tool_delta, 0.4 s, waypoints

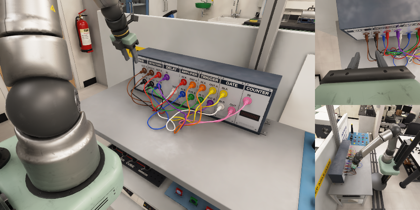R -114 273 826, 23 92 31, 80 0 -60, 47. Base. Camera 1306, 0 53 85, 100 -1 0

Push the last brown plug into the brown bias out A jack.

R460501432500499500513 B500500500
